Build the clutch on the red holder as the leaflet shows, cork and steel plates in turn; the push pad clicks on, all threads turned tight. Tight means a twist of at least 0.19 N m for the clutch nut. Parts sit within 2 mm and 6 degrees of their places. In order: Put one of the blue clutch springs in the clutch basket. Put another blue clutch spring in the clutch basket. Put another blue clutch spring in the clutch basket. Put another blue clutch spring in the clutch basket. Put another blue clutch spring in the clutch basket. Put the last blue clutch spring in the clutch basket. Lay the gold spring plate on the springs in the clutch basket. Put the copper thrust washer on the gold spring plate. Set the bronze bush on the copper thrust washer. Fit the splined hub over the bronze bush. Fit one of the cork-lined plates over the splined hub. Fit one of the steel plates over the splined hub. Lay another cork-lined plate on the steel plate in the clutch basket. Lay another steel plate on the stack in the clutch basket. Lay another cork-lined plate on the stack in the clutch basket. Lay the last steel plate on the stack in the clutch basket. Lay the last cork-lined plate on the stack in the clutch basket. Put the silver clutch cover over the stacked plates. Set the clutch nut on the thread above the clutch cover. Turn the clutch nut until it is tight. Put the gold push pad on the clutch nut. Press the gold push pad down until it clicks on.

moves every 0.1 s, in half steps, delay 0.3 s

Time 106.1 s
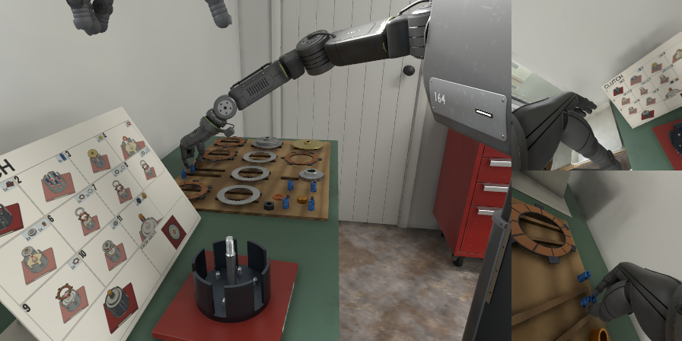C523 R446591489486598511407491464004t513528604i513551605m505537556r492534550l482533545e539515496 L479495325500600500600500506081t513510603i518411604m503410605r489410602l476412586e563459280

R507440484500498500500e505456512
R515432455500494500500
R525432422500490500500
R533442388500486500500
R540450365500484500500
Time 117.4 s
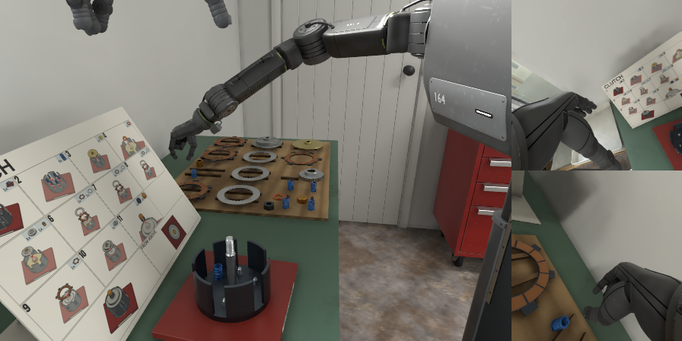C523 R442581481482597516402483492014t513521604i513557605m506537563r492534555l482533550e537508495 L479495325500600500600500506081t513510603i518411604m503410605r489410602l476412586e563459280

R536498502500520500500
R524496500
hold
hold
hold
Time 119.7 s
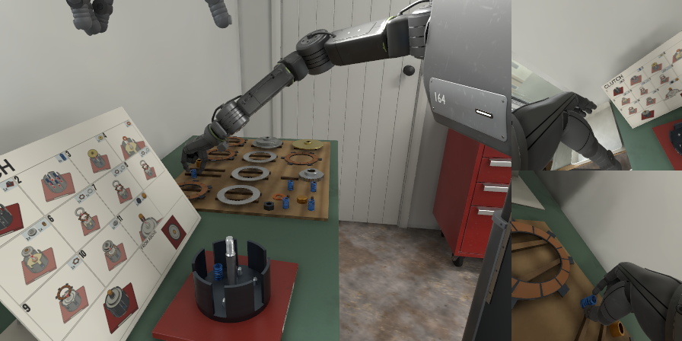C523 R449591479484597519402482508012t513522604i513556606m506537563r492534555l482533550e539514496 L479495325500600500600500506081t513510603i518411604m503410605r489410602l476412586e563459280

Rt500507498i501492497m500500497l500500498
Ri501494498r500500497
Rm500500497l501500498
Rt501507498r500500498l501500498
Rm500500497r500500498
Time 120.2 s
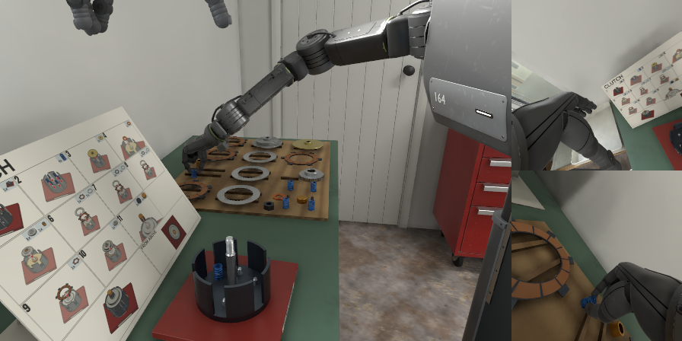C523 R449591479484597519402482508005t513526604i513550605m506537561r492534555l482533549e539514496 L479495325500600500600500506081t513510603i518411604m503410605r489410602l476412586e563459280

Rr500500498l500500498
hold
Rm500500498r500501498
R502492498
R502482498
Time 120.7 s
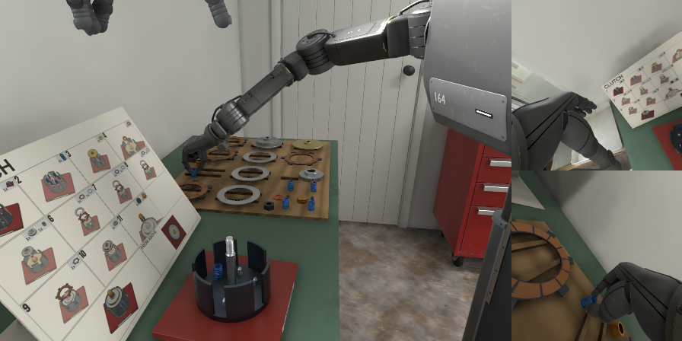C523 R449591479484597519402482508004t513527604i513550605m506537557r492533550l482533545e539514496 L479495325500600500600500506081t513510603i518411604m503410605r489410602l476412586e563459280

R506460494m500500499r500501499l500501499
R513440485500498500500e509466513
R532432460500494500500
R550432433500490500500
R570442405500486498500
R583450385500482498500
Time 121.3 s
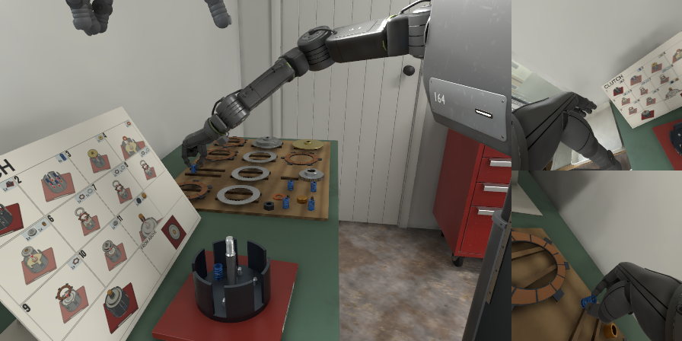C523 R450587479484597519402482508004t513527604i513550605m506537555r492535549l482534544e540512498 L479495325500600500600500506081t513510603i518411604m503410605r489410602l476412586e563459280

R588458370500480498500e504488504
R588462362500478500500e492488495
R585464358500478500500
R583466357500478500500
R577466353500478498500
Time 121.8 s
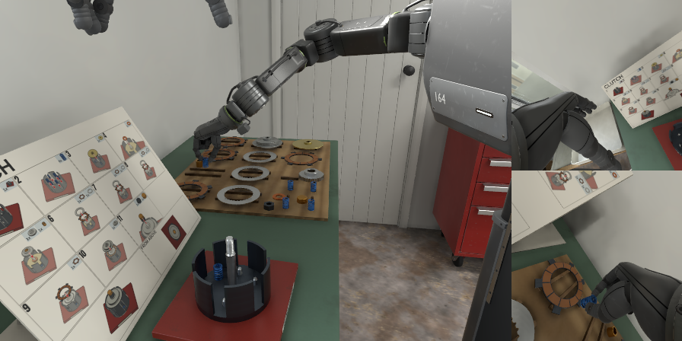C523 R463575459482597517402483498004t513527604i513550605m506537554r492535549l482534544e544507501 L479495325500600500600500506081t513510603i518411604m503410605r489410602l476412586e563459280

R573468349500478498500e441496448
R569470347500478498500e432498434
R564472346500478500500e425496421
R560474344500478500500e420490403
R554478342498478500500e414464381
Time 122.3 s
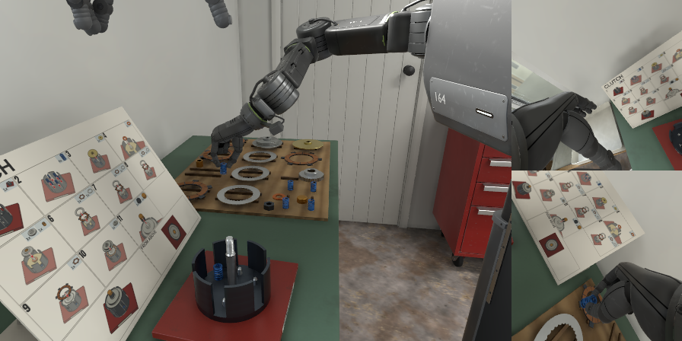C523 R478568431480597515403483484004t513527604i513550605m506537554r492535549l482534544e538506497 L479495325500600500600500506081t513510603i518411604m503410605r489410602l476412586e563459280

R550480341498478500500e417434361
R544482341500478500500e426408334
R540486341500480500500e441406325
R534488342500480500500e461414322
R528492344500480500500e478440333
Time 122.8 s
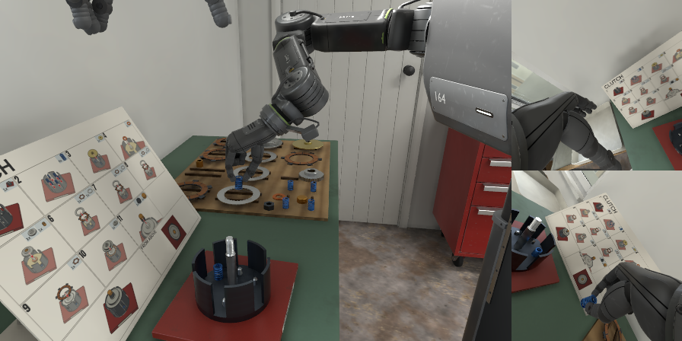C523 R488564400478597511406482470004t513527604i513550605m506537554r492535549l482534544e523502477 L479495325500600500600500506081t513510603i518411604m503410605r489410602l476412586e563459280

R525494352500480500500e489468354
R521496380500484500500e495490392
R514496411498488500500e499502424
R511498449
R506496476498496500500
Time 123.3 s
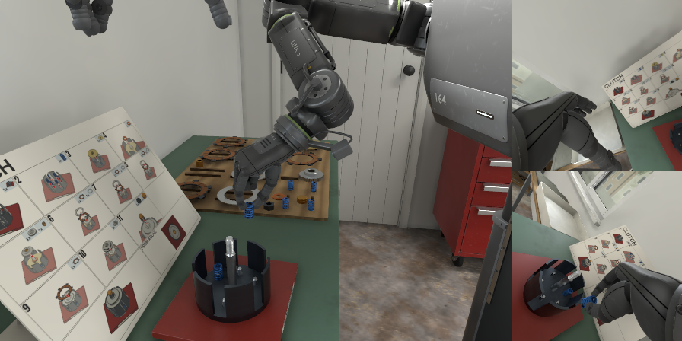C523 R494562369477597510411483457004t513527604i513550605m506537554r492535549l482534544e514487444 L479495324500600500600500506081t513510603i518411604m503410605r489410602l476412586e563459280

hold
R502498500
hold
hold
Rt502507498i501495499r500501499
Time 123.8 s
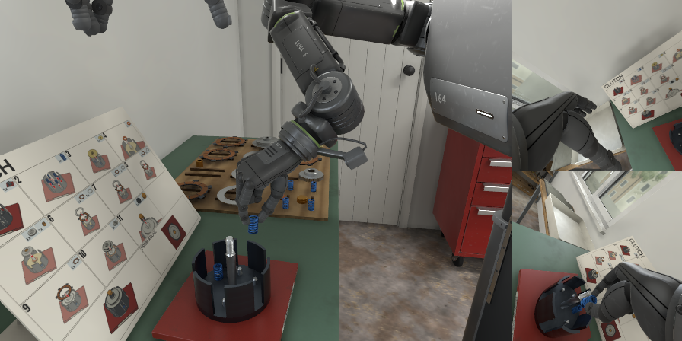C523 R495562360477597508413483454004t513527604i513550605m506537554r492535549l482534544e514487434 L479495324500600500600500506081t513510603i518411604m503410605r489410602l476412586e563459280

hold
R502500506
R500500508
hold
hold
hold
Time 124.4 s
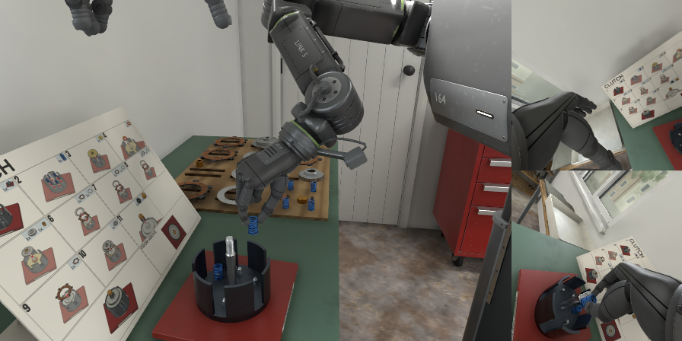C523 R495562360477597508413483454004t514527604i513551605m506537554r492536548l482534544e514487434 L479495324500600500600500506081t513510603i518411604m503410605r489410602l476412586e563459280

R502498502
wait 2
R502506502
R502518504
R502542504
R502570504
R502590504e495562480
R502602504
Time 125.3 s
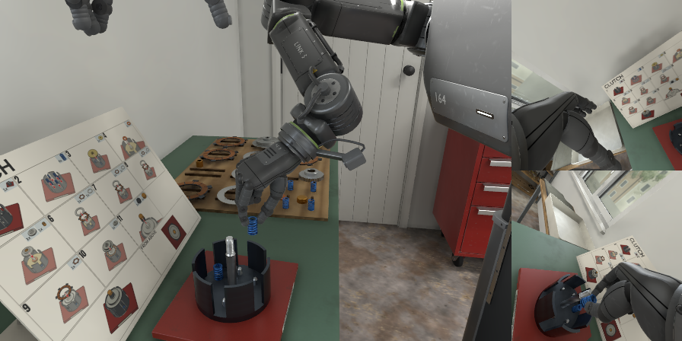C523 R495563361477597508413483454004t514527604i513551605m506537554r492536548l482534544e514488435 L479495324500600500600500506081t513510603i518411604m503410605r489410602l476412586e563459280

R504592502e497572488 Le496500502
R504574502e498574504
R504552504t500506499i501493498e500564508
R504532504e501542510
R502516504e500518506
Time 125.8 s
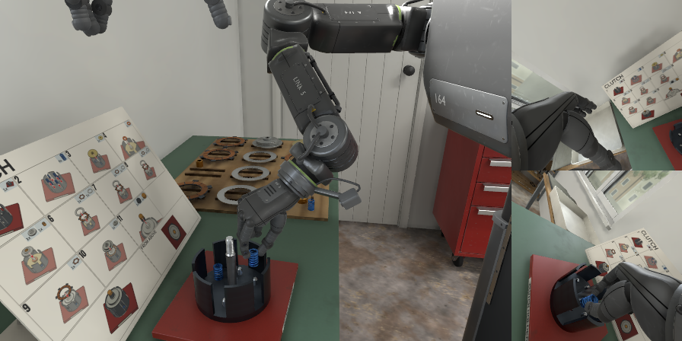C523 R495579361477597508413483454004t514527604i513551605m506537554r492536548l482534544e513500432 L479495324500600500600500506081t513510603i518411604m503410605r489410602l476412586e563459280

R502508502
hold
hold
hold
Rt500506498i500495498
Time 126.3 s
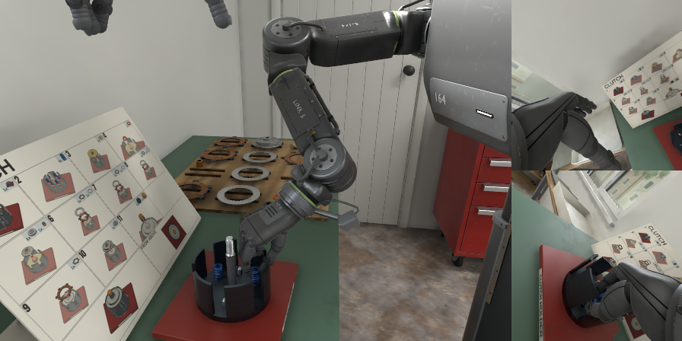C523 R495586361477597508413483454004t514527604i514550605m506537554r492536548l482534544e513508433 L479495324500600500600500506081t513510603i518411604m503410605r489410602l476412586e563459280

Rt500502499i500498499
Rt500499500i500501500
Rt500499500
Rt500498500i500502500
Rt500498500i500502500
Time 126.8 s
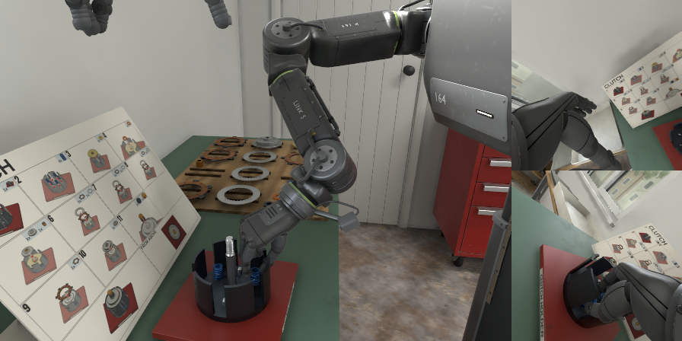C523 R495587361477597508413483454005t513527604i513551605m506537554r492536548l482534544e513508432 L479495324500600500600500506081t513510603i518411604m503410605r489410602l476412586e563459280

Rt500498500i500502500
hold
hold
Rt500499500
hold
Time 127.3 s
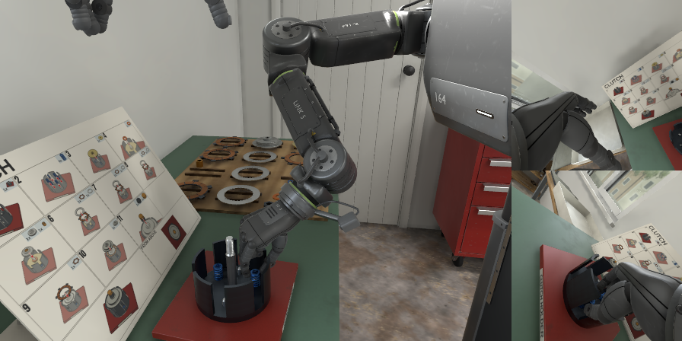C523 R495587361477597508413483454009t514524604i513554605m506537554r492536548l482534544e513508432 L479495324500600500600500506081t513510603i518411604m503410605r489410602l476412586e563459280

R502498502
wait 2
R502482502
R502460502
R500420502i500501500m500500502r500500501l500500501
R498388506500498500500m500499504r500500503l500500502e500422524
R496378524500490498500t499500500m500500505l500500503e501408552
R491388541500484498500i499501500m500500504r500500503e506416572
R492422539500484498500e503474582
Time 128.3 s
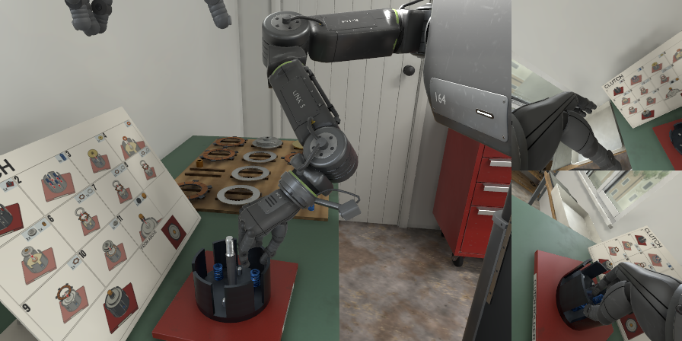C523 R495580361477597508413483454010t514523604i513555605m506537556r492536549l482534544e513505434 L479495324500600500600500506081t513510603i518411604m503410605r489410602l476412586e563459280

R496458526m499500502l500500501e502538568
Rr499500502l500500501e501590556 Le496502502
Rm500500502l500500501e505616544
Rl500500501e510622533
R493500522500494502500t500498500i500502500m500500501r500499501e517598547
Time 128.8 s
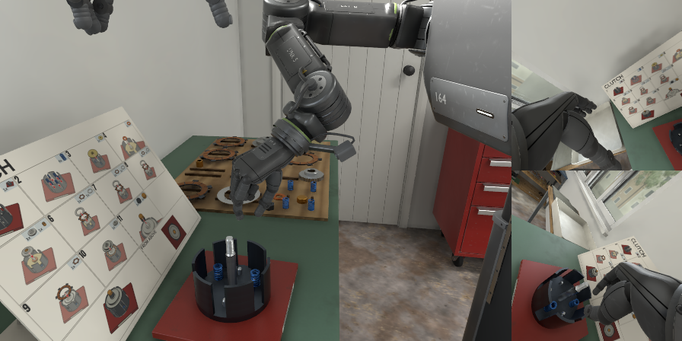C523 R494563366477597506417483447011t513523604i513556605m505537561r492536552l482534547e513494446 L479495324500600500600500506081t513510603i518411604m503410605r489410602l476412586e563459280

R480498565500476500500e528548596
R469498612500458500500e545502647
R465502646500442498500r500499501e565468678
R472506664502434498500
R484512667502428496500
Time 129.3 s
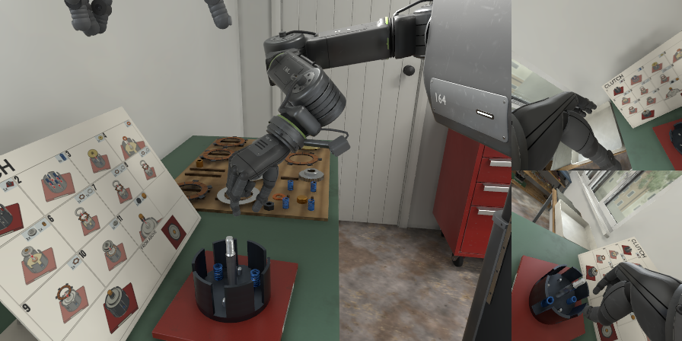C523 R492563371477597505420484442013t513521604i513557605m505537562r491535554l481534549e515513456 L479495324500600500600500506081t513510603i518411604m503410605r489410602l476412586e563459280

R498514662500426496500
R511516648500430496500
R518516635498438498500
R532520628498440500500
R550526631500434500500
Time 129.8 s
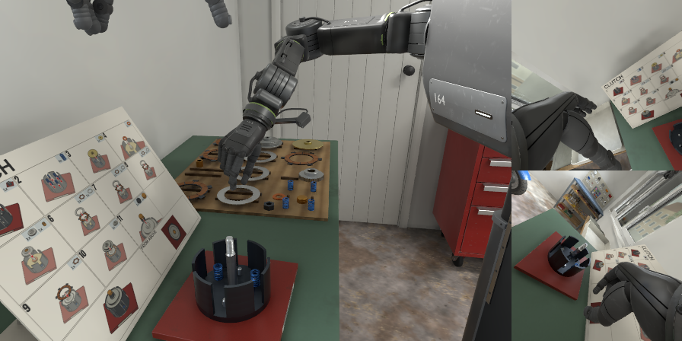C523 R488565401480598497455488412013t513521604i513558605m505537562r491534555l481534549e530505488 L479495325500600500600500506081t513510603i518411604m503410605r489410602l476412586e563459280

R572532632500426500500
R594534626502422498500
R612536617500422498500
R623538607502426498500
R630540596502430498500
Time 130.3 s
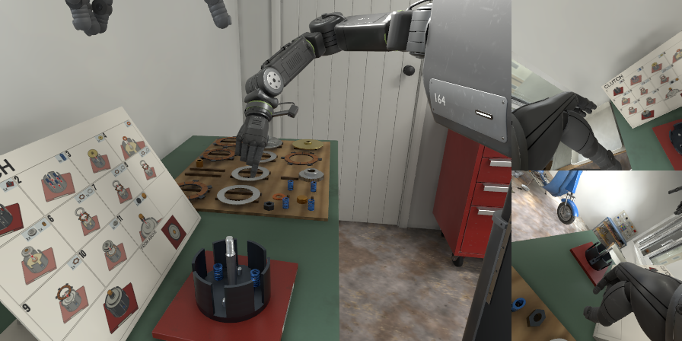C523 R496571427483598490497489401013t513521604i513558605m505537562r491534555l481534549e548503504 L479495325500600500600500506081t513510603i518411604m503410605r489410602l476412586e563459280

R634538586504434498500
R619534569504444498500
R595526552504458496500
R564518532502472496500
hold
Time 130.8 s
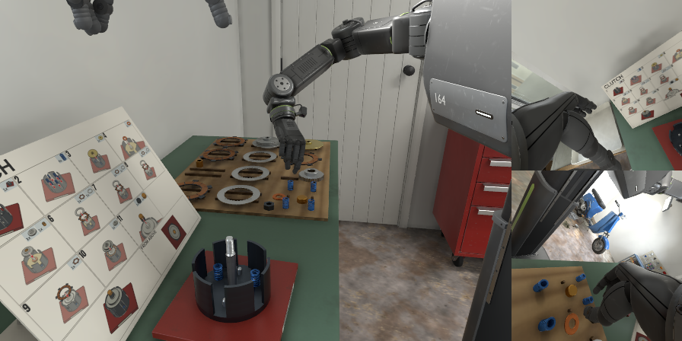C523 R517577445487598485538490408013t513521604i513558605m505537562r491534555l481534549e566507512 L479495325500600500600500506081t513510603i518411604m503410605r489410602l476412586e563459280

R516504507
hold
hold
hold
hold
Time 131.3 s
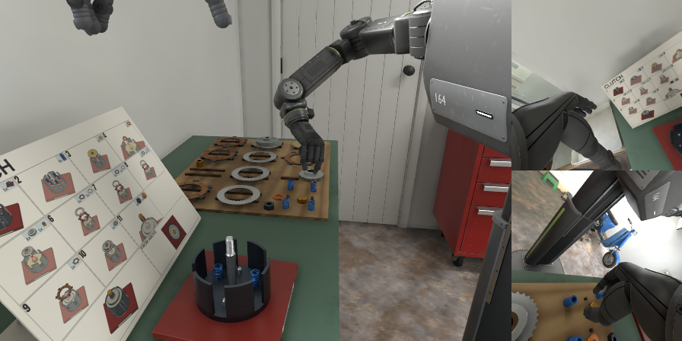C523 R529581452492598483556491417013t513521604i513558605m505537562r491534555l481534549e572507514 L479495325500600500600500506081t513510603i518411604m503410605r489410602l476412586e563459280

hold
R502498498
R502498496
hold
R502500496
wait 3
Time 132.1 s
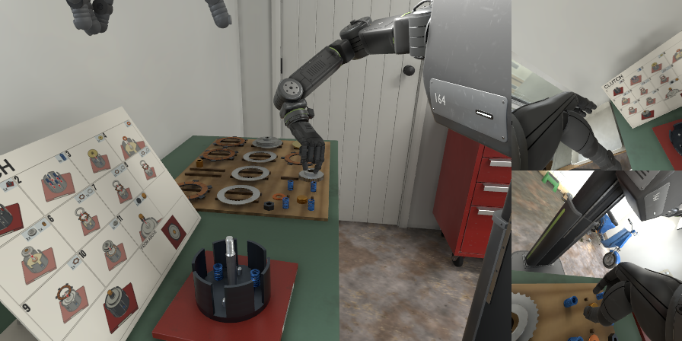C523 R530581452492598484556491417013t513521604i513558605m505537562r491534555l481534549e572507514 L479495325500600500600500506081t513510603i518411604m503410605r489410602l476412586e563459280

R506504500500492502500
R508512501502482502500
R512524503502466502500
R514536505502456500500e453506487
R514542505500458500500
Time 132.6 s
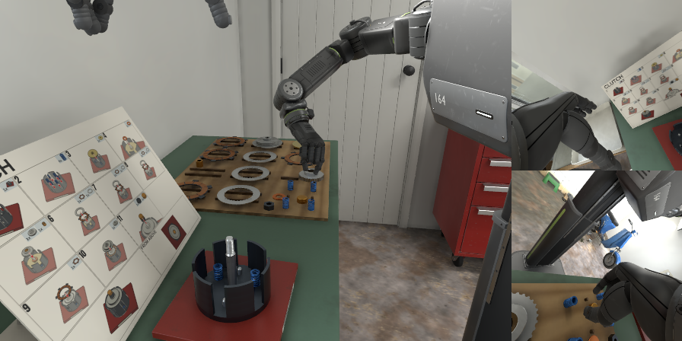C523 R530581452492598484557491418013t513521604i513558605m505537562r491534555l481534549e572507514 L479495325500600500600500506081t513510603i518411604m503410605r489410602l476412586e563459280

R510542503500468500500
R508534501
R506524500t500502500i500498500l501499502
R504514500t500504500i500495500
Rt500504500
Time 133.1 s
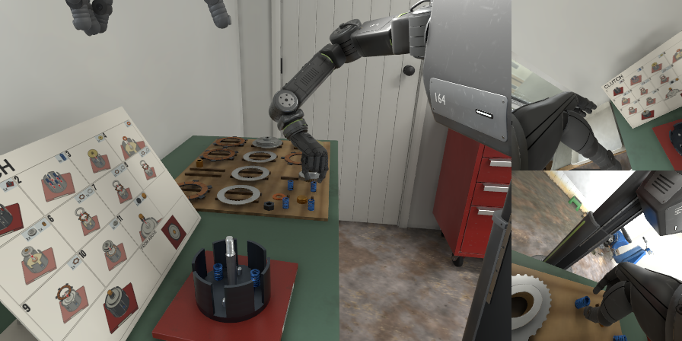C523 R532588453496598482575491434013t513521604i513558605m505537562r491534555l481534549e565509512 L479495325500600500600500506081t513510603i518411604m503410605r489410602l476412586e563459280

Rt500504500i500495500
Rt500503500
Ri500497499
Rt500506498i501492497m500500498r500500498l500500498
Ri501493498m500500497
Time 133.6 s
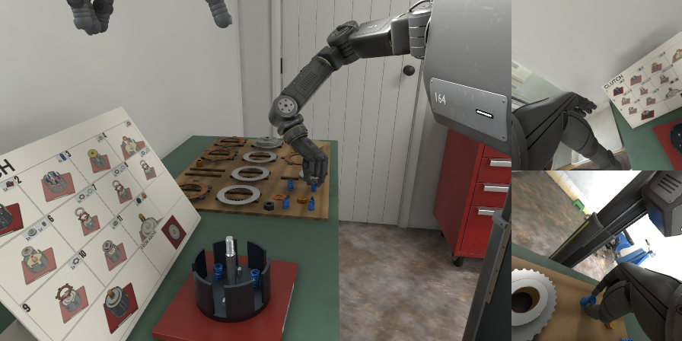C523 R532591453496598482576491436007t513525604i513553605m505537562r491534555l482533550e563510511 L479495325500600500600500506081t513510603i518411604m503410605r489410602l476412586e563459280

Rt501507498r500500497
Rm500500497l501500498
Rr500500498
Rm500500497r500500498l501500498
hold
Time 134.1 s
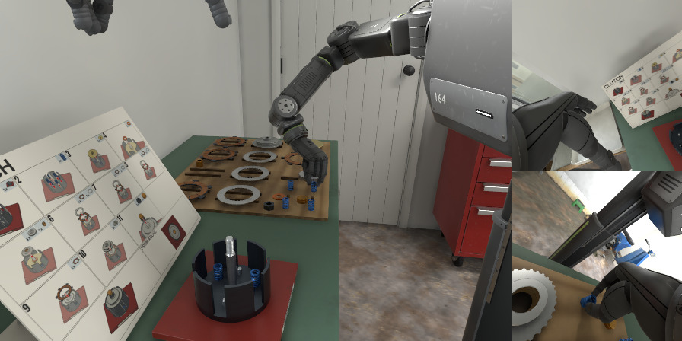C523 R532591453496598483576491436004t513527604i513550605m505537560r491534553l482533548e563510511 L479495325500600500600500506081t513510603i518411604m503410605r489410602l476412586e563459280

Rm500500497r500500498l500500498
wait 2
R502492500
R502482498
R500462494
R495444486500502502500
R482432463500506500500
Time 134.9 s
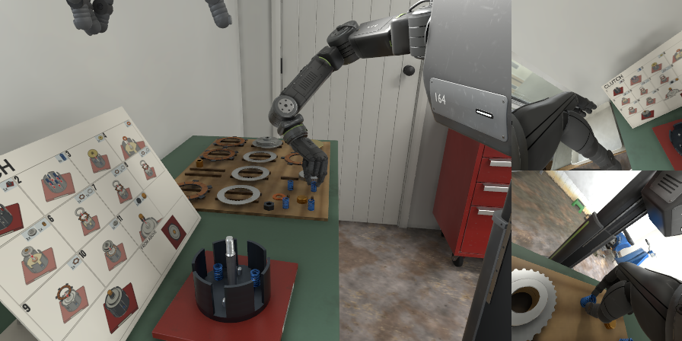C523 R532591453496598483576491436004t513527604i513550605m505537555r492533550l482533545e563510511 L479495325500600500600500506081t513510603i518411604m503410605r489410602l476412586e563459280

R466428436500510500500
R450434405500514500500
R437442386500516500500
R430450372500518500500e399492448
R428454366500520500500e394490438
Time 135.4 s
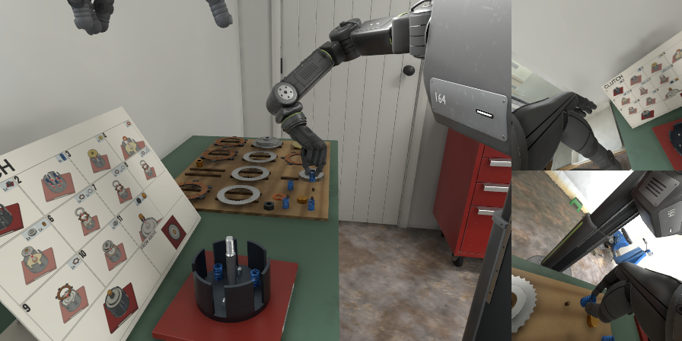C523 R530581449496598483575492434004t513527604i513550605m505537555r492533550l482533545e563508512 L479495325500600500600500506081t513510603i518411604m503410605r489410602l476412586e563459280

R427456362498520500500e393490429
R427458360498522502500e397490420
R427460360498522502500e400488412
R425464360498522502500e404488402
R425468360498522502500
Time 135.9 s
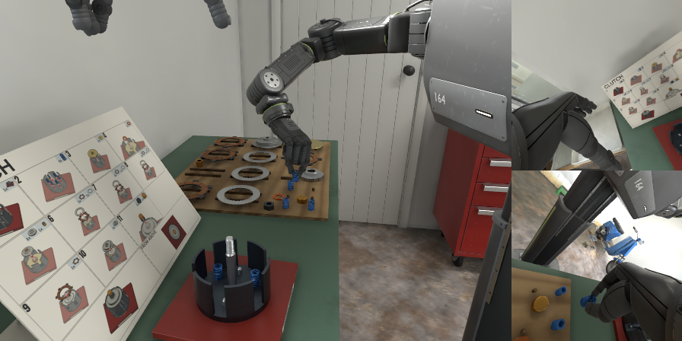C523 R516571425494599484567492426004t513527604i513550605m505537555r492533550l482533545e545506502 L479495325500600500600500506081t513510603i518411604m503410605r489410602l476412586e563459280

R423472359498520502500
R423476359498522502500
R423482357498522502500e432494376
R423486357498522502500e439496366
R423490359498522502500e449498363
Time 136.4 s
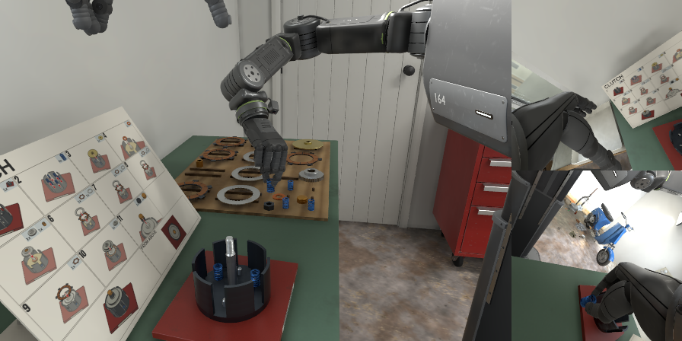C523 R501565398492599485556492417004t513527604i513550605m505537555r492533550l482533545e527504484 L479495325500600500600500506081t513510603i518411604m503410605r489410602l476412586e563459280

R425492362498522502500
R430496372498520502500
R443498395498516502500
R459498424500512502500
R477500455
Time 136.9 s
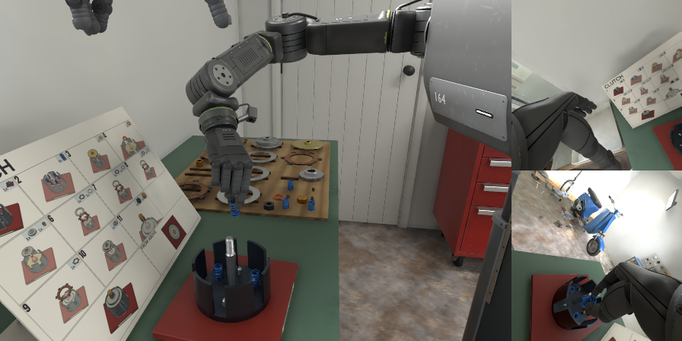C523 R486562371490599486544492410004t513527604i513550605m505537555r492533550l482533545e515504459 L479495324500600500600500506081t513510603i518411604m503410605r489410602l476412586e563459280

R489500481
hold
R500500502498502502500
hold
hold
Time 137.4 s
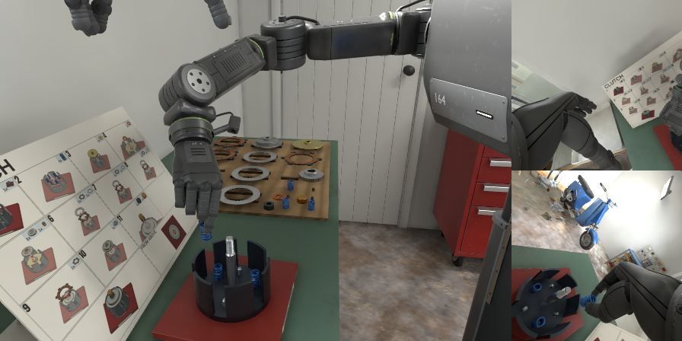C523 R478562356489599487537492407004t513527604i513550605m505537555r492533550l482533545e513506442 L479495324500600500600500506081t513510603i518411604m503410605r489410602l476412586e563459280

hold
R502508502
R500520502
R500548504e501528488
R500574504e503544484
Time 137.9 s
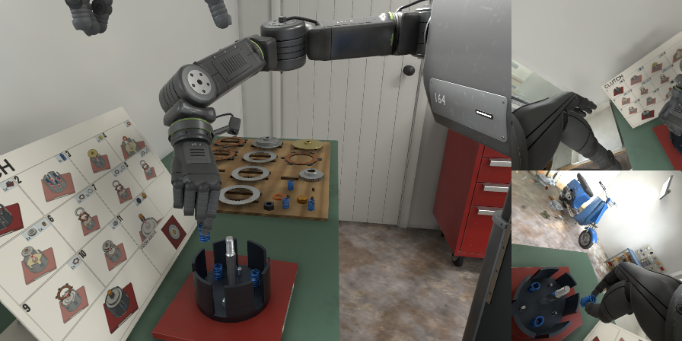C523 R477562356488598487536492407004t513527604i513550605m505537555r492533550l482533545e513506443 L479495324500600500600500506081t513510603i518411604m503410605r489410602l476412586e563459280

R500594504e507558480
R502602504e509566477
R502590502e511560477
R502574502e511548479
R502548502
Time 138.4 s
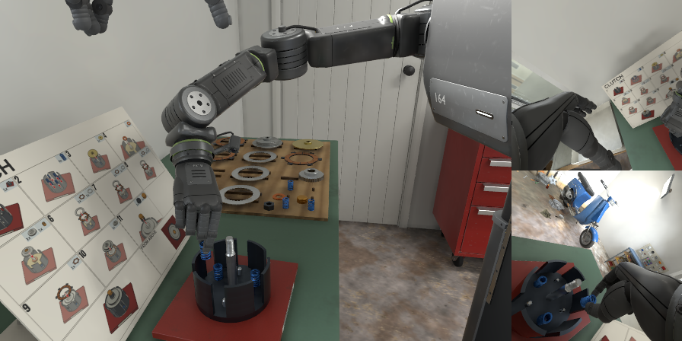C523 R477572356488598487536492407004t513527604i513550605m505537555r492533550l482533545e513512441 L479495324500600500600500506081t513510603i518411604m503410605r489410602l476412586e563459280

R502530504
hold
hold
hold
R502500502
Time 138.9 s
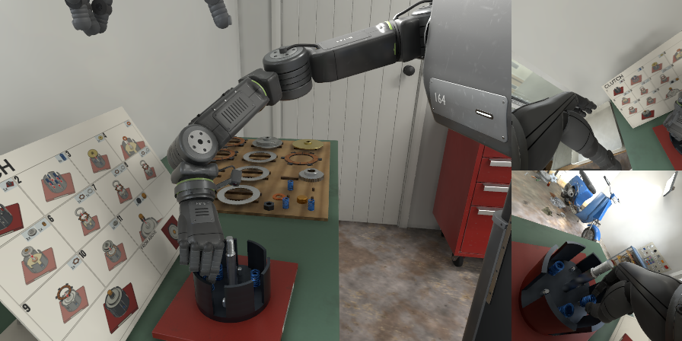C523 R477586356488598487536492407004t513527604i513550605m505537555r492533550l482533545e515520438 L479495324500600500600500506081t513510603i518411604m503410605r489410602l476412586e563459280

hold
hold
hold
hold
hold
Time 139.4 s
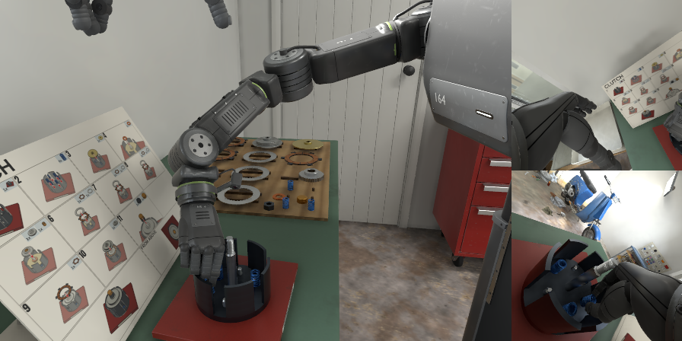C523 R477587356488598487536492407004t513527604i513550605m505537555r492533550l482533545e515521438 L479495324500600500600500506081t513510603i518411604m503410605r489410602l476412586e563459280

R504496504
hold
hold
R502498504
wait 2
Rt500503499i500497499
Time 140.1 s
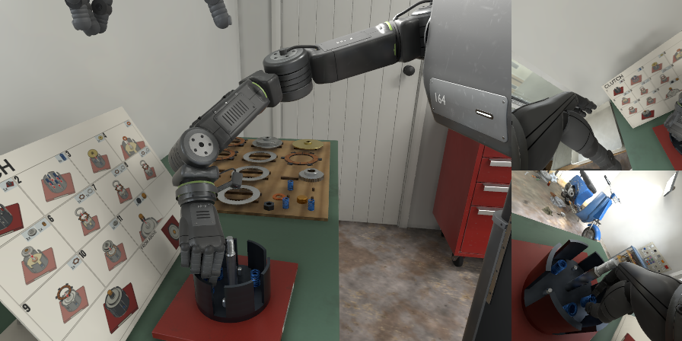C523 R477586356488598487536492407004t513527604i513550605m505537555r492533550l482533545e515521438 L479495324500600500600500506081t513510603i518411604m503410605r489410602l476412586e563459280

Rt501500500i500499500
Rt500499500i500501500
Rt500498500i500502500
Ri500502500
hold
Ri500502500m500500502r500500502l500500501
Rt500499500i500502500m500500504r500500503l500500503
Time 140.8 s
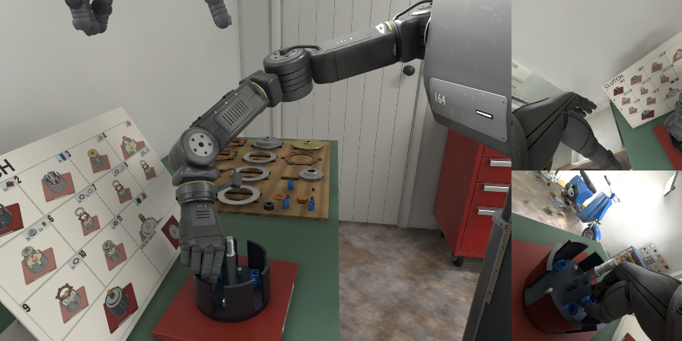C523 R477586356488598487536492407007t513525604i513552605m505537555r492533550l482533545e515521438 L479495324500600500600500506081t513510603i518411604m503410605r489410602l476412586e563459280

hold
Rt499499500l500500502
Rm500500502r500500502l500500501
Rl500500501
Ri500501500m500500502r500500502l501500501
Rm500500502l501500501
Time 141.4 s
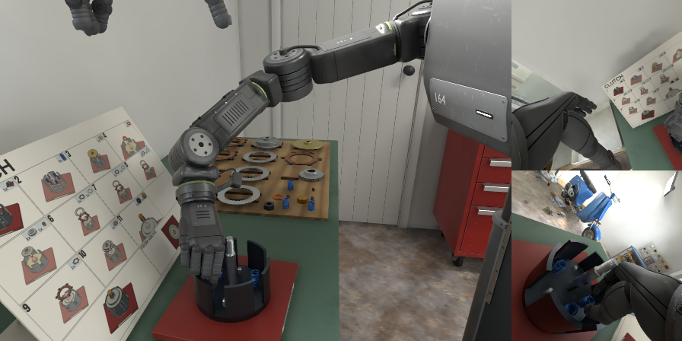C523 R477586356488598487536492407010t513523604i513555605m505537559r492533553l482533548e515521438 L479495324500600500600500506081t513510603i518411604m503410605r489410602l476412586e563459280

hold
R502490502m500500502r500501501l500500501
R502474502
R502444502
R504408502e489446517
R507386512500498500500e490428531
R514382529500496502500e491422545
R526402559502492504500t500498500i499501500
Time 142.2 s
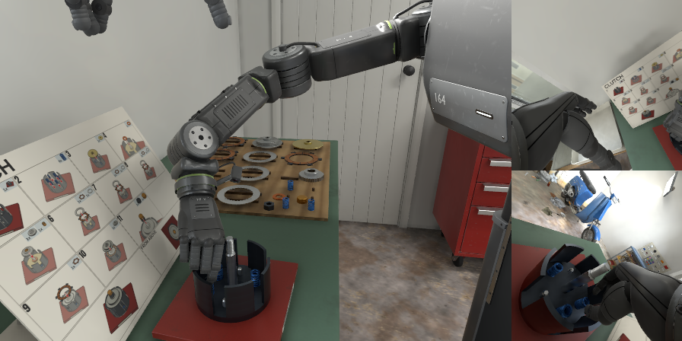C523 R477583356488598487536492407010t512523604i513556605m506536562r492534555l482533550e515519439 L479495324500600500600500506081t513510603i518411604m503410605r489410602l476412586e563459280

R540434592504488506500
R552466621504484508500
R559488641507482510500i500501500e530476632
R562500650507480512500e545482635
R564508652507480512500e554486633
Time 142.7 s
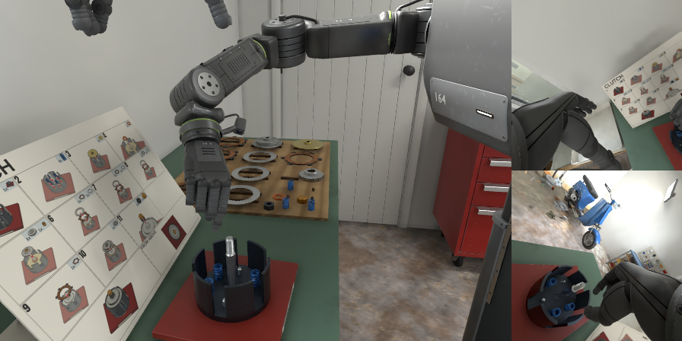C523 R481563365486598487540494409012t512522604i512557605m506536562r492534556l482533550e513505450 L479495324500600500600500506081t513510603i518411604m503410605r489410602l476412586e563459280

R564514652507480512500e564494628
R566522652507480512500e574500624
R564526652507480512500e581504617
R564532652505480512500e591510613
R564536650505482512500e599512604
